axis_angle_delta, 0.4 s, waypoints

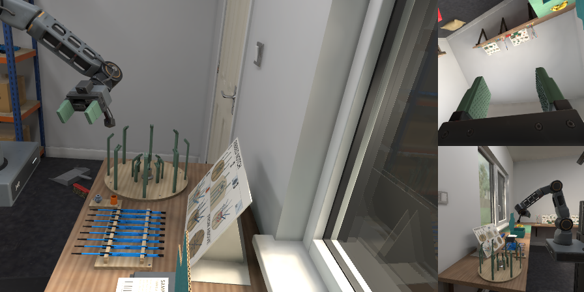R 372 -148 365, -31 -88 -36, 91 -39 16, 67. Base. Camera 528 -1009 664, 24 89 -38, 97 -21 13

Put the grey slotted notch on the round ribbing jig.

position: 0.6 4.7 -11.6; rotation: 0.79 -0.54 -0.28 28.9; gripper: 4.0
base: 0.0 0.0 0.0
